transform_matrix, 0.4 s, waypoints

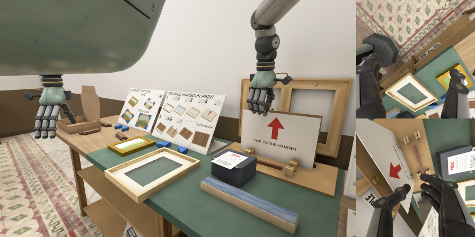R 684 -330 231, 11 -4 -99, -70 70 -11, 21, tips 0 -20 145, 23 18 147, 0 18 146, -23 18 147. L 458 383 191, 1 2 -100, 97 26 1, 126, tips 0 84 140, 23 -82 142, 0 -83 142, -23 -82 142. Base. Camera -51 -179 368, 94 23 -24, 24 -97 -2
right matrix: -0.704 -0.702 0.106 0.684 -0.709 0.704 -0.044 -0.330 -0.043 -0.106 -0.993 0.231; gripper: 0.021; thumb: 0.000 -0.020 0.145; index: 0.023 0.018 0.147; middle: 0.000 0.018 0.146; ring: -0.023 0.018 0.147
left matrix: -0.255 0.967 0.010 0.458 0.967 0.255 0.016 0.383 0.013 0.014 -1.000 0.191; gripper: 0.126; thumb: 0.000 0.084 0.140; index: 0.023 -0.082 0.142; middle: 0.000 -0.083 0.142; ring: -0.023 -0.082 0.142
base: 0.000 0.000 0.000

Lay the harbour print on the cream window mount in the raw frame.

right matrix: -0.493 -0.858 0.146 0.723 -0.870 0.485 -0.088 -0.394 0.005 -0.170 -0.985 0.239; middle: 0.000 0.019 0.146; ring: -0.023 0.018 0.146
left matrix: -0.255 0.967 0.010 0.459 0.967 0.255 0.016 0.383 0.013 0.013 -1.000 0.191; thumb: 0.000 0.083 0.140; middle: 0.000 -0.082 0.142; ring: -0.023 -0.083 0.142
